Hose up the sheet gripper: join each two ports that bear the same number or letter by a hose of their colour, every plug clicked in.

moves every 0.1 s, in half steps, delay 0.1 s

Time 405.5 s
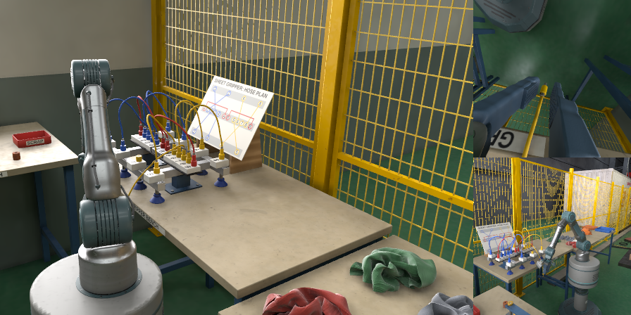C520 R393704639520597515440500580024e397561580

R509506506
hold
hold
hold
R503504498503500498500
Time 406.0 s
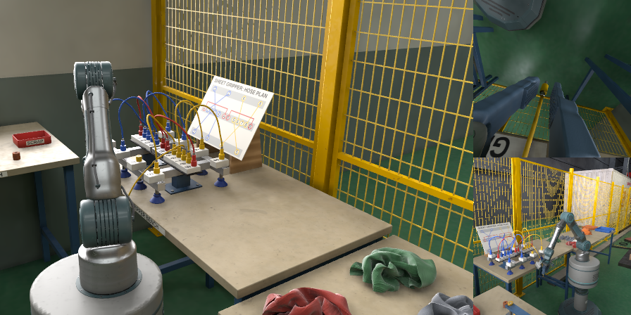C520 R395706640520597515440499580024e398562583

R506512498508500497500
R508518497509498496500
R506514498508498497495
R505508496505500496500
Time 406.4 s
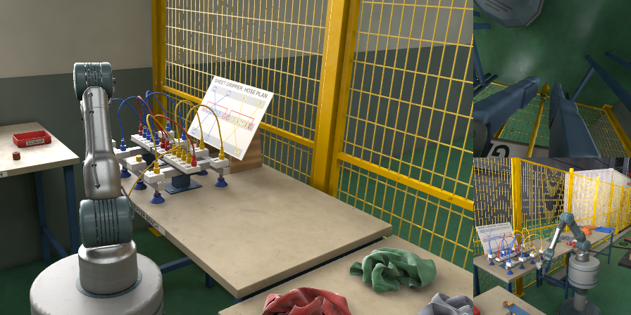C520 R396708640521596519440497580024e397563584

R504502495
hold
hold
hold
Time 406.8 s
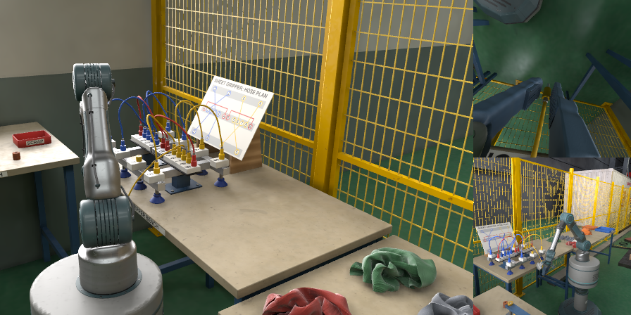C520 R396710639522595521440497580019e397564584

R500496497500500500481
hold
hold
hold
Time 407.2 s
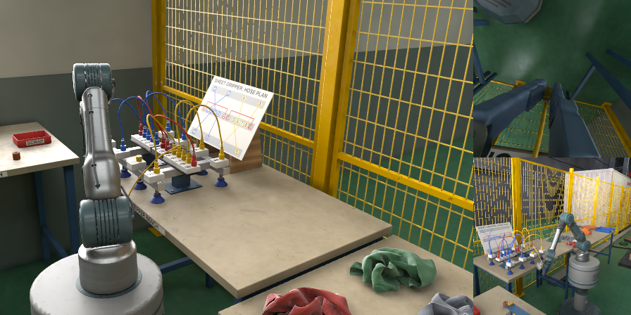C520 R396710639522595521440497580011e397564584

hold
hold
R499498498500500500524
hold
